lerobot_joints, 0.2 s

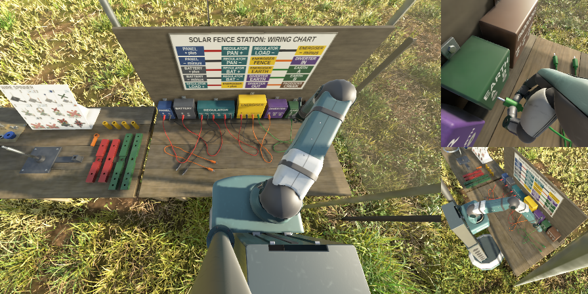R joints 32 64 85 7 71, 618 -305 68, 43 40 -81, 1 -90 -44, 1, tips 19 35 105, 19 57 107, 7 45 62. Torso joints 786. Base. Head 0 64. Camera 2 173 896, 44 0 -90, 0 -100 0
{"j1.pos": 32.0, "j2.pos": 63.9, "j3.pos": 85.0, "j4.pos": 7.0, "j5.pos": 71.4, "grip.pos": 1, "thumb_x.pos": 18.6, "thumb_y.pos": 35.0, "thumb_z.pos": 105.3, "index_x.pos": 19.0, "index_y.pos": 56.9, "index_z.pos": 107.2, "middle_x.pos": 6.6, "middle_y.pos": 45.0, "middle_z.pos": 62.1, "t1.pos": 785.7, "forward.pos": 0.0, "left.pos": 0.0, "turn_left.pos": 0.0, "pan.pos": 0.1, "tilt.pos": 63.9}

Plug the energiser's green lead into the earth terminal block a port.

{"j1.pos": 32.0, "j2.pos": 64.2, "j3.pos": 84.4, "j4.pos": 7.9, "j5.pos": 71.9, "grip.pos": 0, "thumb_x.pos": 18.6, "thumb_y.pos": 44.0, "thumb_z.pos": 101.3, "index_x.pos": 20.0, "index_y.pos": 46.9, "index_z.pos": 102.2, "middle_x.pos": 6.6, "middle_y.pos": 45.7, "middle_z.pos": 60.4, "t1.pos": 785.7, "forward.pos": 0.1, "left.pos": 0.0, "turn_left.pos": 0.0, "pan.pos": 0.1, "tilt.pos": 63.9}
